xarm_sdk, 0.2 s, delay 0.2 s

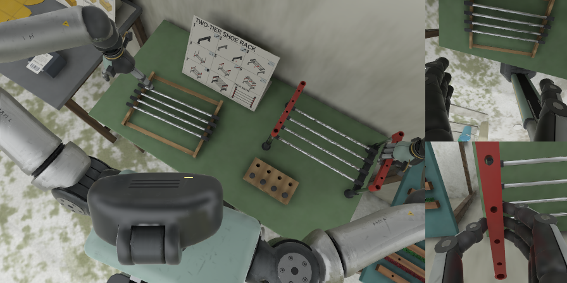R 553 -598 228, 0 3 -100, 19 98 3, 17, tips 0 -18 144, 23 16 147, 0 16 146, -23 16 146. L 429 361 444, -1 0 -100, 0 -100 0, 126, tips 0 76 145, 23 -74 147, 0 -74 147, -23 -74 147. Base. Camera 99 -68 1260, 26 11 -96, 36 -93 -1
right.set_servo_cartesian([552.5, -597.9, 228.1, 178.2, -0.4, 169.3])
right.set_gripper_position(111)
right.move_thumb(0.0, -18.3, 144.3)
right.move_index(23.0, 15.8, 146.5)
right.move_middle(0.0, 15.9, 146.0)
right.move_ring(-23.0, 15.9, 146.2)
left.set_servo_cartesian([429.3, 361.0, 443.8, -179.7, 0.3, 0.0])
left.set_gripper_position(850)
left.move_thumb(0.0, 75.7, 144.9)
left.move_index(23.0, -74.1, 146.5)
left.move_middle(0.0, -74.1, 146.5)
left.move_ring(-23.0, -74.1, 146.5)
base.move(0.0, 0.0, 0.0)

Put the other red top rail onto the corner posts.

right.set_servo_cartesian([555.0, -598.3, 227.9, 178.2, -0.4, 169.3])
right.set_gripper_position(134)
right.move_thumb(0.0, -19.4, 144.3)
right.move_index(23.0, 17.9, 146.8)
right.move_middle(0.0, 18.0, 146.3)
right.move_ring(-23.0, 16.9, 146.2)
left.set_servo_cartesian([429.8, 361.0, 443.7, -179.8, 0.3, 0.0])
base.move(-0.1, -0.1, 0.0)
